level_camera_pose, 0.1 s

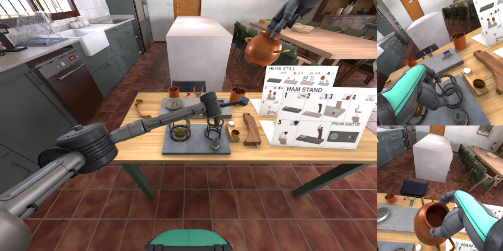R 311 93 582, -40 91 10, 27 1 96, 68, tips 14 4 124, 23 87 126, 6 87 125, -10 43 56, -22 42 51. L 125 401 428, 24 97 9, 2 9 -100, 25, tips 15 -19 124, 15 -75 125, 6 -44 74, -10 -40 67, -21 -39 60. Base. Head 0 38. Camera 1291, 0 71 70, 100 0 0
R578523396460591510527501596068t500500500i500500500m500500500r500500500l500500500 L531600357524597509502509400025t500500500i500500500m500500500r500500500l500500500 B500500500 E500500

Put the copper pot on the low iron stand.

R578523395460591510526501596054t503535496i499482498m500483497 L532599360516599501496501400028t500502500i500498500m500500499l501500499
